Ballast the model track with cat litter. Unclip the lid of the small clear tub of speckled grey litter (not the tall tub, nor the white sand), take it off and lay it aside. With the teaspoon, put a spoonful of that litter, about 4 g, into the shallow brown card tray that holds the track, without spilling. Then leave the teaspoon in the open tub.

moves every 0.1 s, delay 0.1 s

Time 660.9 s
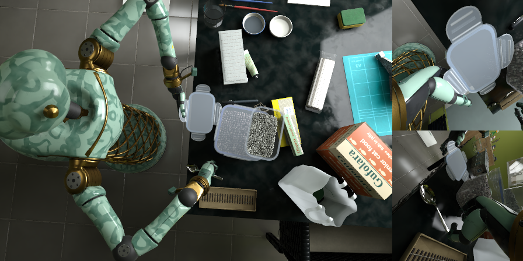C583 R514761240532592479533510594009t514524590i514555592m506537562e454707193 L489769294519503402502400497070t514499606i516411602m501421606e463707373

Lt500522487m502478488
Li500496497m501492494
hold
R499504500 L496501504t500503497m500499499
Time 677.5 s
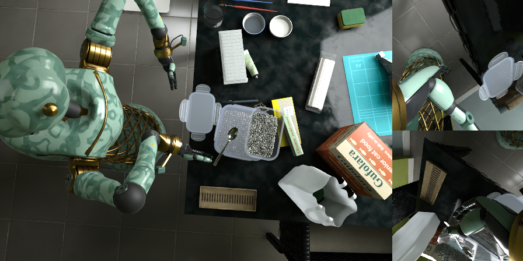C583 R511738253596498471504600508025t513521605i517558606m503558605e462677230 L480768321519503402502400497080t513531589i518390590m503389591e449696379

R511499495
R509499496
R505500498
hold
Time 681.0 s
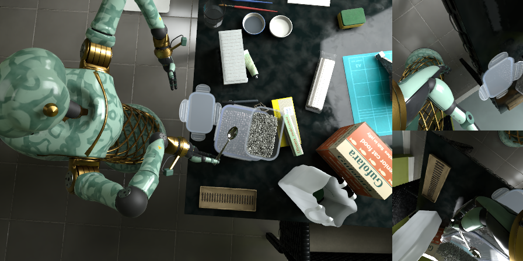C583 R516738252596498471504600508000t512534604i514543605m503544605e463678227 L480768321519503402502400497080t513531589i518390590m503389591e449696379

R501471497499498500500
R503467496497497500500e485489490
R507465496496496500500e485491490
R510465496495495500500e486493492
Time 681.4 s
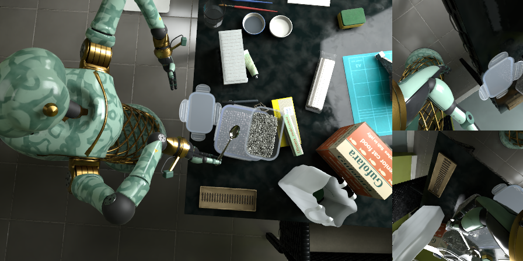C583 R517726251596498474503600506000t512534604i514543605m503544605e456673223 L480768321519503402502400497080t513531589i518390590m503389591e449696379

R513468495492494501500e491495496
R516473495490494502500e497497500
R521477494487494503500e502500504
R525480494484493504500e507503508
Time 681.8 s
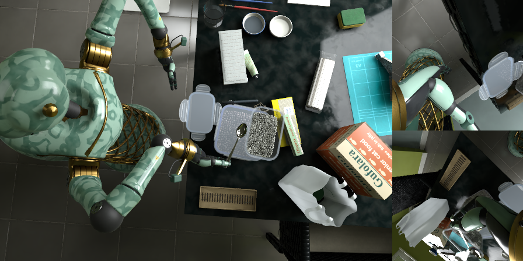C583 R523712250598498482501600495000t512534604i514543605m503544605e451670221 L480768320519503402502400497080t513531589i518390590m503389591e449696379

R526484494483493505500e510504510
R525486494484494505500e513506511
R524487494484494505500
R523488494484494504500
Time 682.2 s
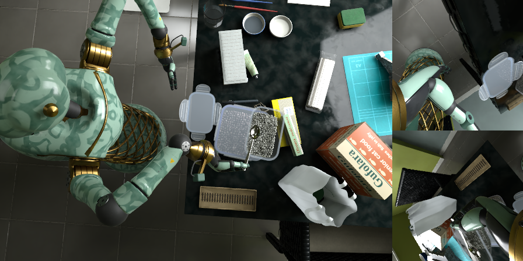C583 R535704248600503492495596471000t512534604i514543605m503544605e455671224 L480768321519503402502400497080t513531589i518390590m503389591e449696379

R519491495487495503500
R514493496490496502500
R507496497494498501500
R501499498498499500500
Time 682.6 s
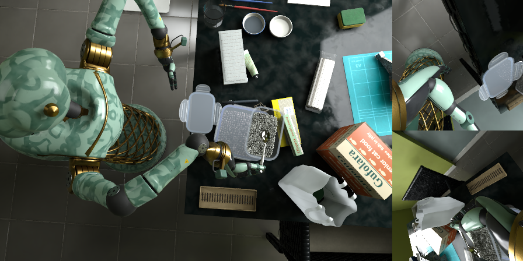C583 R545700247600508499492587452000t512534604i514543605m503544605e459674229 L480768321519503402502400497080t513531589i518390590m503389591e449696379

hold
hold
R498506499494500501500
R498511499488500503500
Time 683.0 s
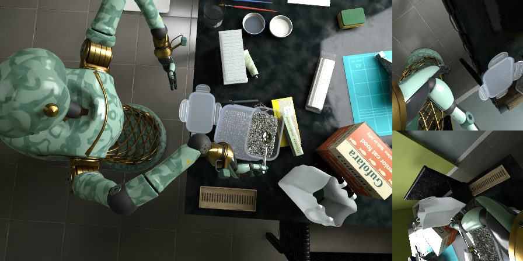C583 R545700246600508500493587450000t512534604i514543605m503544605e459674229 L480768320519503402502400497080t513531589i518390590m503389591e449696379

R499512499486500503500
R499509499486500503500
R498503499486500503500
R498496500486500503500
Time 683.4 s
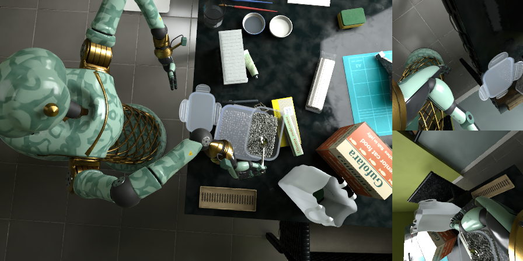C583 R545705246599513498489574434000t512534604i514543605m503544605e461675234 L480768321519503402502400497080t513531589i518390590m503389591e449696379

R499493500486501503500
R499493501486501503500
R499497502488500502500i502485494e505506510
R499501503491499502500
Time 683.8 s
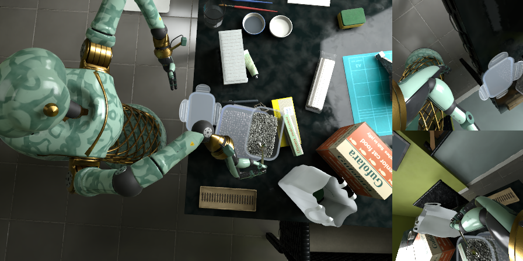C583 R545703247598516494485557419000t512534604i514543605m503544605e461676240 L480768321519503402502400497080t513531589i518390590m503389591e449696379

R499507503495500501500
R500512504499500500500i500488495
R500514504504500499500
R499514503507500498500
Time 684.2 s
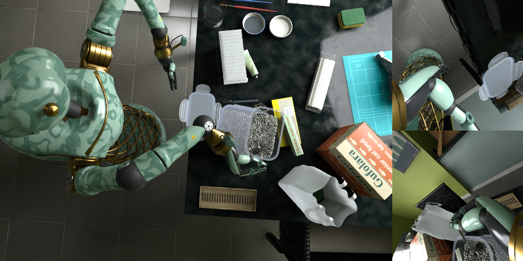C583 R546705249598518493485550415000t512534604i517542605m503544605e463677243 L480768320519503402502400497080t513531589i518390590m503389591e449696379

R499514502510500498500i498489496
R499513502513500497500
R499511502515500497500
R499509502515500497500t503520491i500487494
